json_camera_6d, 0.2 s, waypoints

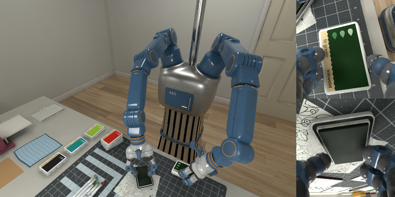R -24 291 662, 14 99 8, 99 -14 0, 39, tips 0 -31 115, 15 30 117, -15 31 117. L 165 282 647, -49 55 67, 64 -29 71, 55, tips 0 39 116, 15 -35 117, -16 -42 118. Camera 638, 0 -85 -53
{"right": {"position": [-0.024, 0.291, 0.662], "rotation": [-0.007, -0.078, 0.997, 0.990, -0.140, -0.004], "gripper": 0.039, "thumb": [0.000, -0.031, 0.115], "index": [0.015, 0.030, 0.117], "middle": [-0.015, 0.031, 0.117]}, "left": {"position": [0.165, 0.282, 0.647], "rotation": [-0.590, -0.779, 0.212, 0.641, -0.293, 0.710], "gripper": 0.055, "thumb": [0.000, 0.039, 0.116], "index": [0.015, -0.035, 0.117], "middle": [-0.016, -0.042, 0.118]}}

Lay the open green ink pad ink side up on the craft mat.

{"right": {"position": [-0.024, 0.290, 0.663], "rotation": [-0.006, -0.078, 0.997, 0.990, -0.140, -0.005], "gripper": 0.040, "thumb": [0.000, -0.033, 0.115], "index": [0.015, 0.032, 0.117], "middle": [-0.015, 0.033, 0.117]}, "left": {"position": [0.165, 0.282, 0.647], "rotation": [-0.590, -0.779, 0.214, 0.641, -0.290, 0.710], "gripper": 0.040, "thumb": [0.000, 0.035, 0.115], "index": [0.015, -0.034, 0.117], "middle": [-0.015, -0.035, 0.117]}}
